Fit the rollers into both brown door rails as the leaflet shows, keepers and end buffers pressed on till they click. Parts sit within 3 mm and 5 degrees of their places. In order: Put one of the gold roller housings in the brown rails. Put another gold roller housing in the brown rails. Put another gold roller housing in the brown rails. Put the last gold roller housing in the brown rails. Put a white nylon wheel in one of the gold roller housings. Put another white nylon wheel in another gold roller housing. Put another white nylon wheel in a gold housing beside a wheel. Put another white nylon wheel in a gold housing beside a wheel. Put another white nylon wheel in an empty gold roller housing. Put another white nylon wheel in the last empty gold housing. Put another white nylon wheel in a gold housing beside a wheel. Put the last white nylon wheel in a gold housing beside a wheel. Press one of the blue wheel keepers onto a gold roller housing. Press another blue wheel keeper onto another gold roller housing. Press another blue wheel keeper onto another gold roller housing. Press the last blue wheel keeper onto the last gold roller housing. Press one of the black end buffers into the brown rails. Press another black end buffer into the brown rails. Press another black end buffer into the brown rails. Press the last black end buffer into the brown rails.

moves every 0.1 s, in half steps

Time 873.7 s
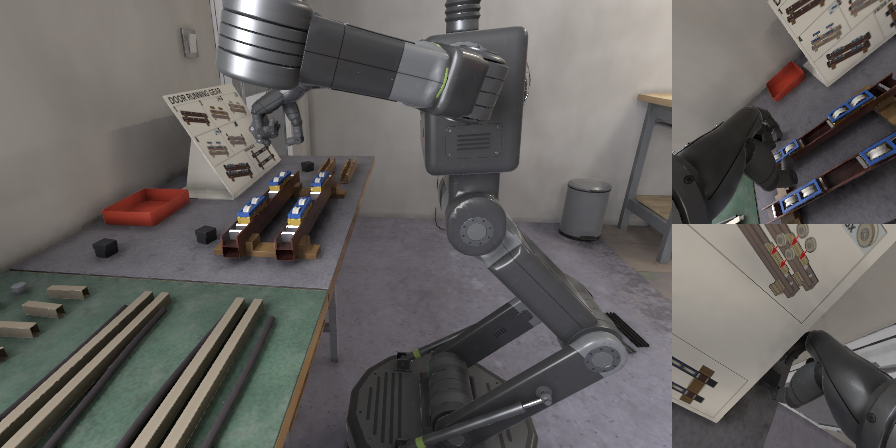C523 R429570619500600500401500512041t515519625i524575625m507575625r490540566l479539560e527516594 L470542454501600499598499478019t516477607i517430608m506457574r490460566l478461559e482494372

R500508498 L453468399500504502500
L458468395500504500500
L471466391500506500500
L483468389
L493466386500504502500
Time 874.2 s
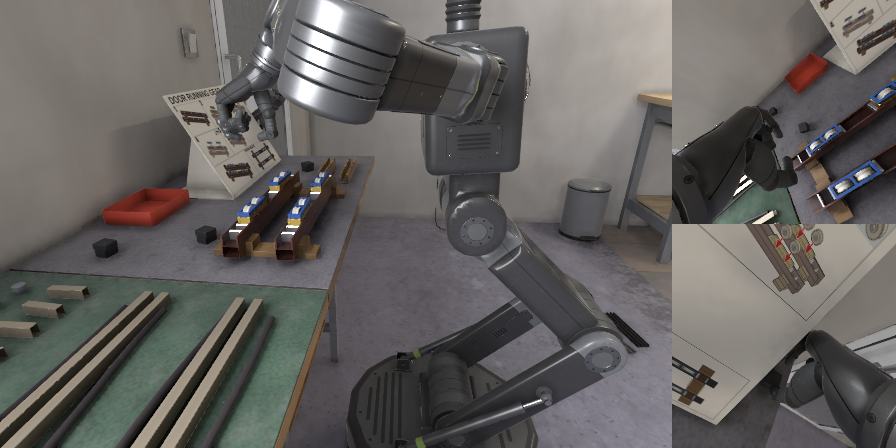C523 R429571619500600500401500512041t515519625i524575625m507575625r490540566l479539560e527517594 L462534428500600499597499474019t516477607i517430608m506457574r490460566l478461559e503500348

L501468387500504500500
L508468386500506500500
L510468386
L510468386500504500500
L511470388500504500500
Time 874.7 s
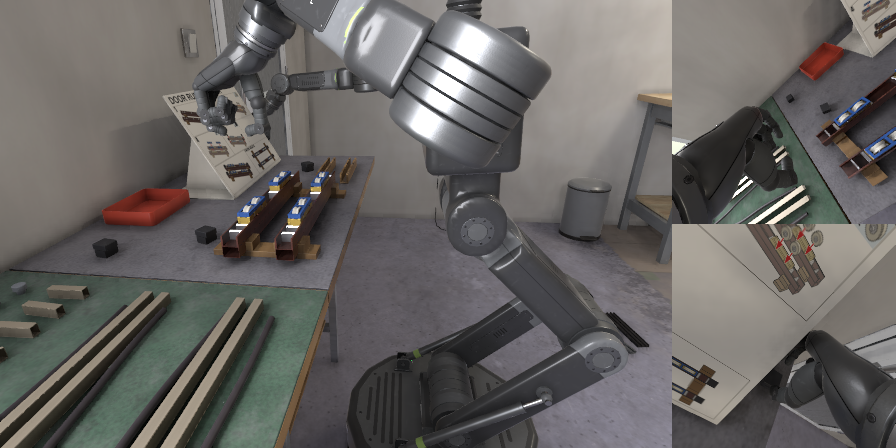C523 R429571619500600500401500512041t515519625i524575625m507575625r490540566l479539560e527517594 L464527401500600500596500470019t516477607i517430608m506457574r490460566l478461559e527507335

L510470394500504500500
L509472402500504500500
L508478424
L505486450500502500500
L503492476
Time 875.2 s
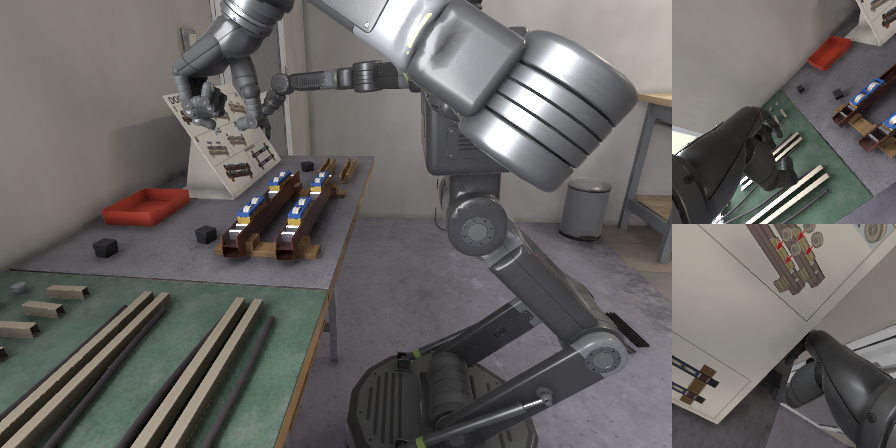C523 R429571619500600500401500512041t515519625i524575625m507575625r490540566l479539560e527517594 L466522382500600501595500468019t516477607i517430608m506457574r490460566l478461559e541511332

hold
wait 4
R502498500 L500500502
hold
hold
hold
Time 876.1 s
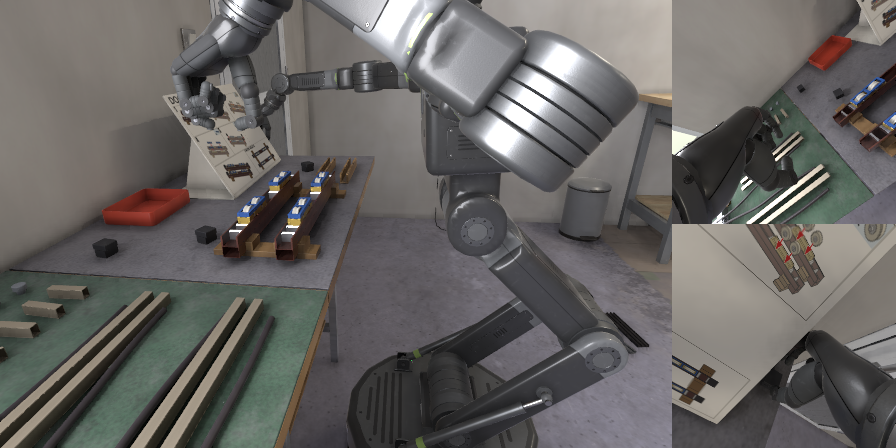C523 R429571619500600500401500512041t515519625i524575625m507575625r490540566l479539560e527517594 L465522382500600500595500468019t516477607i517430608m506457574r490460566l478461559e542511332

R502510502
R503522505
R503530505500500498500
R501530504t500504500i500498500m500497500
R500524502t500506500i500496500m500495500
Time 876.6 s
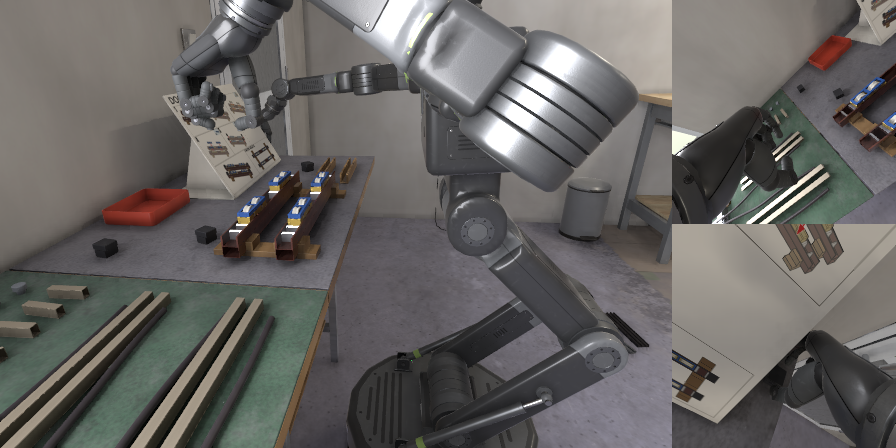C523 R430576620501600500401501512040t515520625i524575625m507574625r490540566l479539560e526519593 L465522382500600500595500468019t516477607i517430608m506457574r490460566l478461559e542511332

R502518500i500496500m500495500
R500508498t500505500i500496500m500495500
Rt500505500i500496500m500495500
Ri500496500m500495500
Rt500499499i500496500m500500499
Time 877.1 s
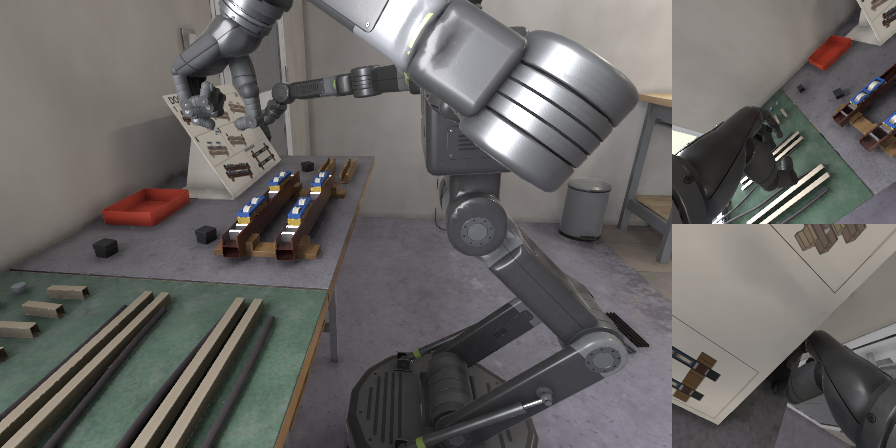C523 R430578620501600500401501512027t515526625i524569625m507568626r490540566l479539560e526520593 L465522382500600500595500468019t516477607i517430608m506457574r490460566l478461559e542511332

Rt500506499i500498500m500497499
Rt501518495i499494498m499492497r500500497l500500498
Rt503528491i498490497m499487495
R502496500t503529489i498487496m499485494r500500497l501500497
R506482501500498500500t503528490r500500497l501501497
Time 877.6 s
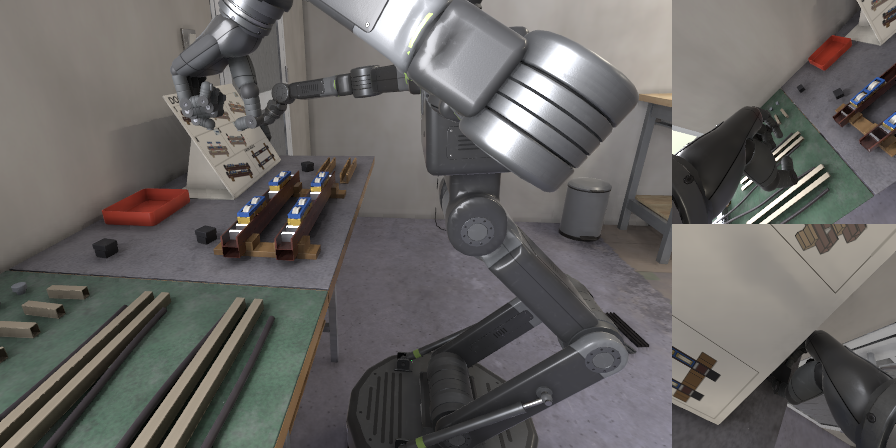C523 R430579620501600500401501512024t515528624i523568625m506567625r490540564l479539558e526520593 L465522382500600500595500468019t516477607i517430608m506457574r490460566l478461559e542511332

R516466500500494500500r500500497
R547460498500486500500r500500497l500500498e554476532
R581468497500476500500r500500497l500500498e587478544
R605478496500470500500
R614482493500466502500r500501497l500501498
